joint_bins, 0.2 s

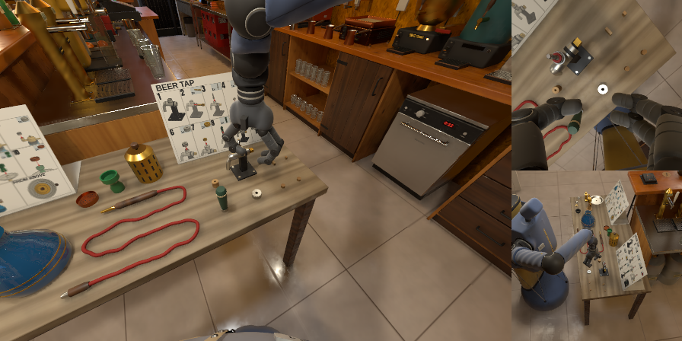R joints 130 18 -111 123 -63 27 -57, 573 28 161, 1 0 -100, -33 -94 -1, 44, tips 0 -34 159, 15 32 161, -15 33 160. Torso joints 480. Head 2 45. Camera 135 -1 539, 71 3 -71, 4 -100 0

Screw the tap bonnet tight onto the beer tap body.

119 127 119 139 136 109 77 73 128 128 128 128 128 128 128 128 128 128 128 128
